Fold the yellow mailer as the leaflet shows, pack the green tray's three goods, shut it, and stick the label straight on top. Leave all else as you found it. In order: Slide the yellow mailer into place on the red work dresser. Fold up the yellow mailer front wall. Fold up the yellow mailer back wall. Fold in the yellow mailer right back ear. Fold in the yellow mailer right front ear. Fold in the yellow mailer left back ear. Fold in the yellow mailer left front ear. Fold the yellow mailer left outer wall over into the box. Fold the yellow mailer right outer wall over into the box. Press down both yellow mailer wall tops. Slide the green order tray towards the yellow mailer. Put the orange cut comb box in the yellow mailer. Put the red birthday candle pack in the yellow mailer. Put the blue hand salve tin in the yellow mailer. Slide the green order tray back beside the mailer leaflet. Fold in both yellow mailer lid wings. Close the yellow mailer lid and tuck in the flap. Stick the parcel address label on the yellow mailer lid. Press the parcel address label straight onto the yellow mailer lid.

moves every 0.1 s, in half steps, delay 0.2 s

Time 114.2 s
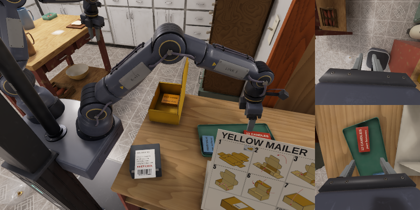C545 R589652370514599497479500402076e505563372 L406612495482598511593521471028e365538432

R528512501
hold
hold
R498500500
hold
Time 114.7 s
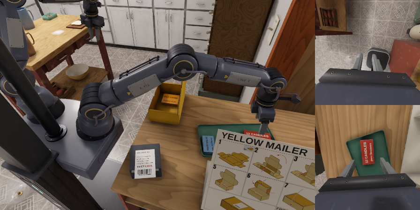C545 R600658371515599497479501402076e515579373 L406612495481598511593521471028e364538432

hold
R500512498
R502528496498500500500
R507548495
R511560495
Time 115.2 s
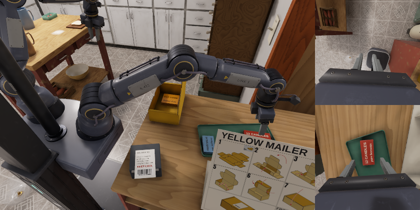C545 R601660371516599497479501402076e515580373 L406612495481598511593521471028e365538432

R509558495
R506546497
R504538497
R504534499
R502524498
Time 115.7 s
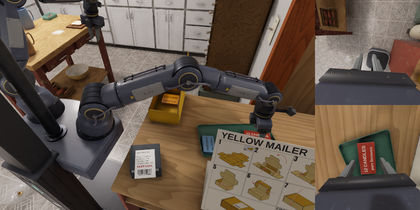C545 R603674370515599496479500402076e519590373 L406612495481598511593521471028e365538432

R500514498
R498506498
hold
hold
R496496500500500500466
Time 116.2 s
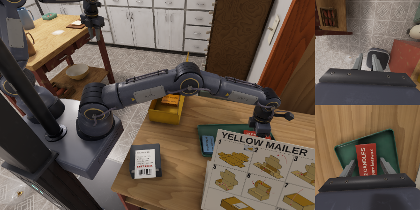C545 R604679370516599496479500402076e521595373 L406612495481598511593521471028e364538432

hold
hold
R498498498
hold
hold
hold
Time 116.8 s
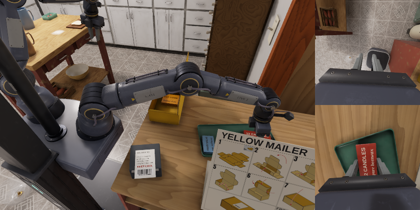C545 R604679370515599496479500402054e521595373 L406612495481598511593521471028e364538432

hold
R494484499
R492466501
R488440502
R480422501
R464416499
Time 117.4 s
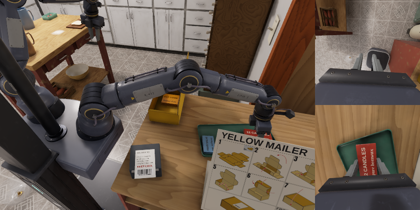C545 R604675370516599496479500402053e520593373 L406612495481598511593521471028e365538432

R444420499
R420428496e443392491
R402432494e429388485
R390436494
R384438494
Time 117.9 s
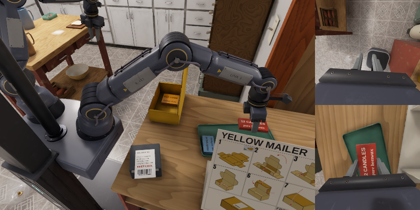C545 R590655369516599496479500402053e510570372 L406612495481598511593521471028e365538432

R382440493500502502500
R384440492
R384440494
R384440496
R385438500
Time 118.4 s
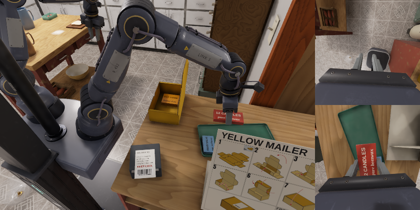C545 R560640368516599496479500402053e485545367 L406612495481598511593521471028e365538432

R385438504
R384438508500502502500
R385440514
R389448520
R388460528e398504461
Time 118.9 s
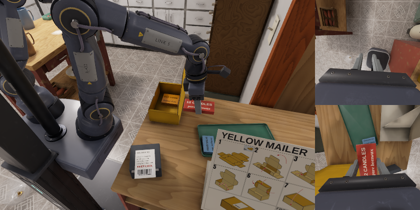C545 R531624369516599496478500402053e456533355 L406612495481598511593521471028e365538432

R391480537
R393500547500502502500
R406524559
R425542565
R457556573
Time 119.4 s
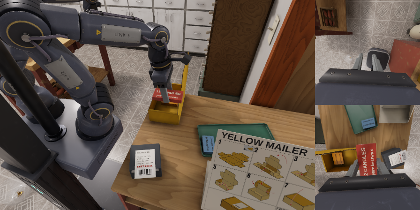C545 R503619379516599496477499403053e431535344 L406612495481598511593521471028e365538432

R486568579
R514578584502502500500
R528582586
R533586587
R532580583
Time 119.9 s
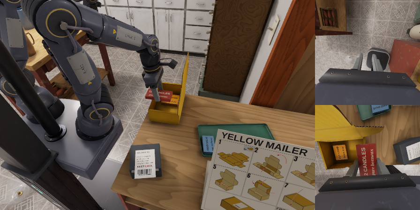C545 R497636398515599495476499403053e444533350 L406612495482598511593521471028e365538432

R524562565
R517542544
R507520523
hold
hold
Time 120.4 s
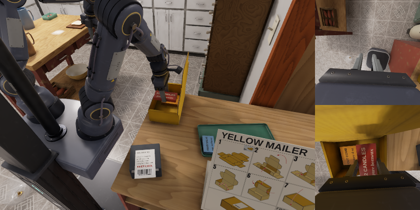C545 R503653415515599496476499403053e475539364 L406612495481598511593521471028e365538432

hold
R502534496
R505570495
R505592495
R502588496502500500500
R500572498
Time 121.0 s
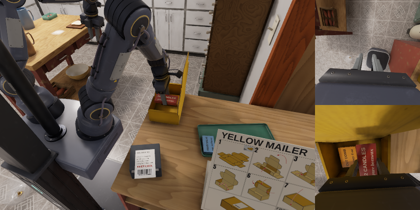C545 R504661415515599496476499403053e482542369 L406612495481598511593521471028e365538432

R500554498
R500532498e526524517
R498516500
R498504500
hold
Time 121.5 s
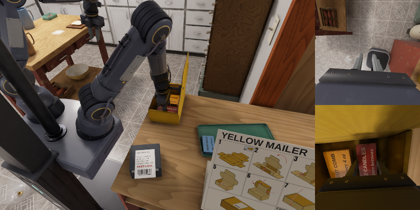C545 R505678414515599496476500403053e494552378 L406612495481598511593521471028e365538432

R498498498
hold
R498498498500500500510
hold
hold
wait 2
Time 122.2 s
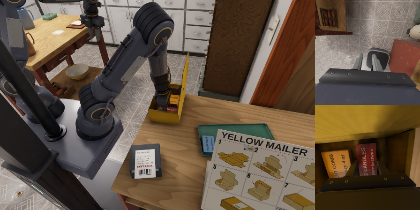C545 R505679414515599497476500403053e495552378 L406612495481598511593521471028e365538432

hold
R498496500
R496480500
R496456500
R494422499
R492398499
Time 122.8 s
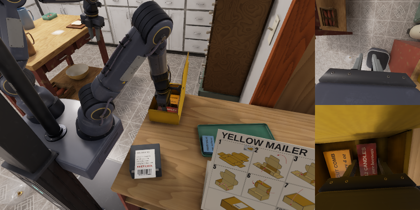C545 R505676414515599496476500403063e494552377 L406612495481598511593521471028e365538432

R488384497500502500500
R486386486500506500504
R478394463502518502500
R471402438502528502500
R464410415504538502500
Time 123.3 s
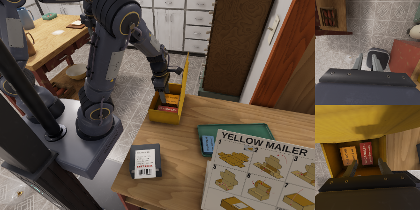C545 R503650413515599497473501404063e474539364 L406612495481598511593521471028e365538432

R462414402503544504500
R472420402503548504500
R490426406503548504500e390506478
R521436410503550504500
R553446416503552504500
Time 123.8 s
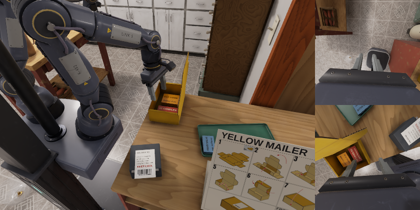C545 R496627391511599496441503420067e439533349 L406612495481598511593521471028e365538432

R582464426503554504500
R603480432503556504500
R612502445503554504500
R614520456504554502500
R613542464504552502500
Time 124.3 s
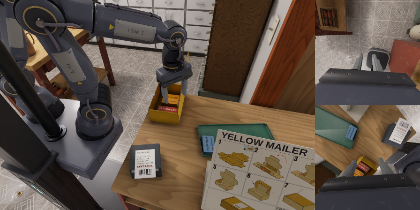C545 R514617372505600496410503456067e438532353 L406612495482598511593521471028e365538432

R606562473504548502500
R588582477502540500500
R571598481502532500500
R553612482502524500500
R538614487502518498500
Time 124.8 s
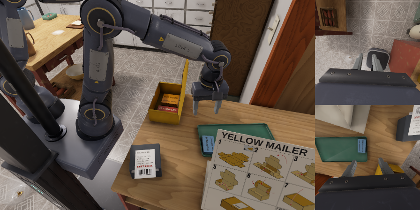C545 R541632364500600499400500496067e468536360 L406612495481598511593521471028e365538432

R524596489500512498500
R513566492500508498500
R506530497
R500508498
R498500500
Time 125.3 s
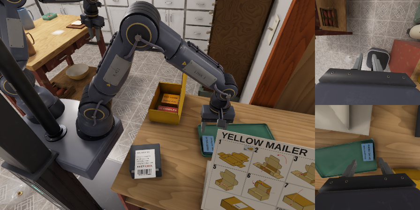C545 R549656362500600500400500509067e488547362 L406612495481598511593521471028e365538432

hold
hold
R498510500
R498526498
R498548498
R498562498e537530497
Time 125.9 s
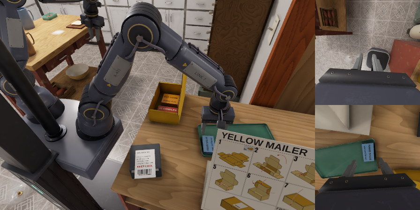C545 R549657362500600500400500509067e489548362 L406612495481598511593521471028e365538432

R498564498e537532495
R498552498
R498542500500500500500
R498536500
R502526498
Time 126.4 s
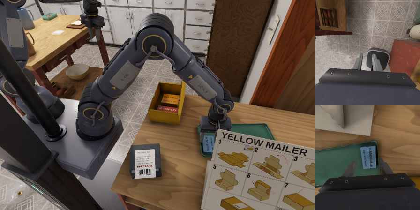C545 R550671361500600500400500509067e497554362 L406612495481598511593521471028e365538432

R508512497
R512504498
R514498498
R512498498
R506500499
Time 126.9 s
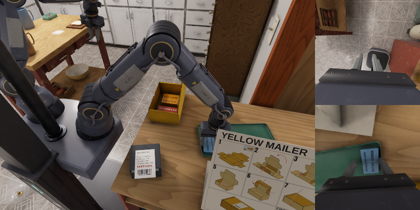C545 R551677361499600500400499509067e501558362 L406612495481598511593521471028e365538432

R500502500
R498504500
R498506500
R498508498
hold
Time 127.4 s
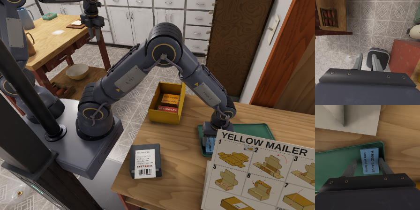C545 R553678361500600500400500509067e502560362 L406612495481598511593521471028e365538432

hold
hold
R498498500500500500470
hold
hold
hold
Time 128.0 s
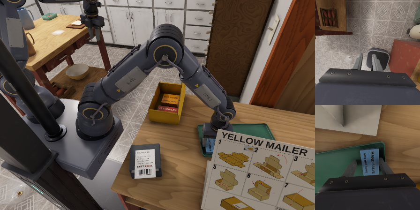C545 R553679361500600500400500509067e503561362 L406612495481598511593521471028e365538432

hold
hold
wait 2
R496482500
R496462500
R496434500
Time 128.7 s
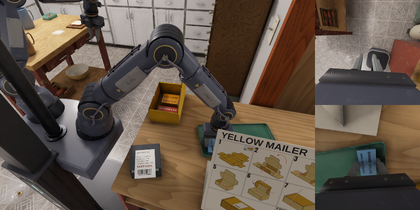C545 R553679361499600500400499509049e503561363 L406612495481598511593521471028e365538432

R494412499
R488396502500496500500
R477386505500492500500
R467378508500488500500
R457374509500486500500
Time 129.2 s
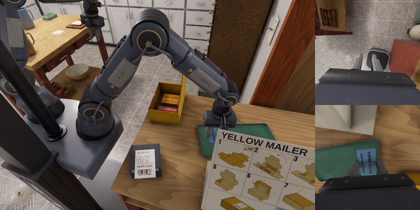C545 R552659362500600500400500507049e493551363 L406612495481598511593521471028e365538432

R446380513500482502500
R435388516500478502500
R419406518500472502500
R403420520500468500500
R390440525500462500500e387476484
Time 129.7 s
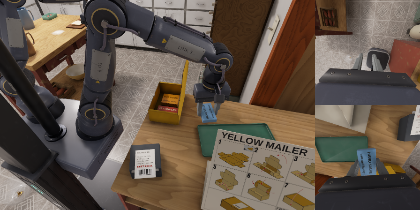C545 R539628365500600500400500491049e470537360 L406612495481598511593521471028e365538432

R381458531500458502500
R378482541500456502500
R384502554502456502500
R397522566502456502500
R416538576500456502500
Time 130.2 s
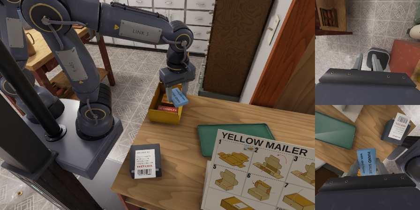C545 R510617374501600500410500457049e441532355 L406612495481598511593521471028e365538432

R451550587500456502500
R482558598502456502500
R511564606502458500500
R528568610502460500500
R536568611502460500500
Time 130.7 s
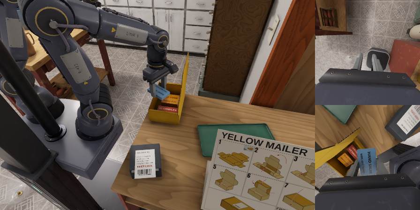C545 R496629396499600499433499426049e441532351 L406612495482598511593521471028e365538432

R536568615502460500500
R536568613502460498500
R533564605502462498500
R526552586502470498500
R517534559502480500500
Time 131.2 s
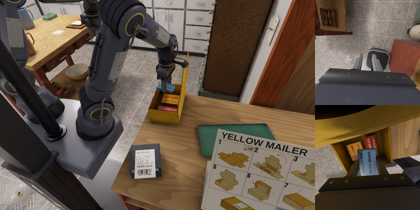C545 R505647425499600499464499407049e477540366 L406612495482598511593521471028e365538432

R508516529502488500500
hold
R498498500502500498500
hold
hold
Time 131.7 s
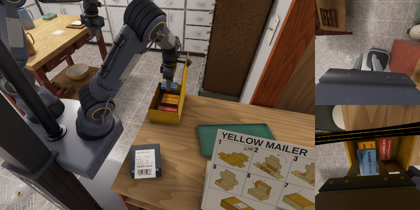C545 R509653435499600499477499403049e489548376 L406612495481598511593521471028e365538432

hold
R498530498
R500560496
R502576496e539538525
R502570498
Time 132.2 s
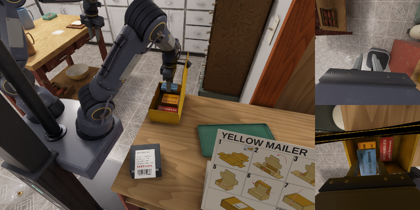C545 R509658435500600500476500403049e490548376 L406612495481598511593521471028e365538432

R502556496
R500538498
R498522498
R498512498
hold
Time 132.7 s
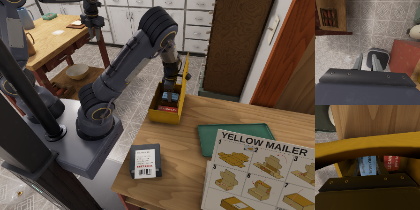C545 R510673435500600500476500403049e498556382 L406612495481598511593521471028e365538432

R498500500
hold
hold
R498498498500500500510
R498498498500500500509
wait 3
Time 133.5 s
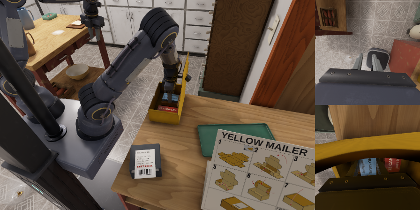C545 R510674434500600500476500403049e499557383 L406612495481598511593521471028e365538432

hold
R498494500
R496480500
R494458501
R492428501
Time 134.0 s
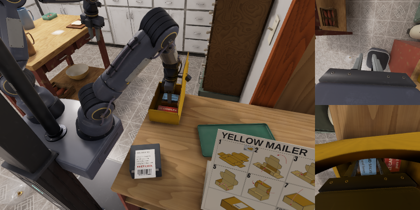C545 R510674435500600500476500403058e499557383 L406612495481598511593521471028e365538432

R490402499500498500540
R486396486500498500540
R482402467500498500540
R474420436500496500538
R467436411498496500500
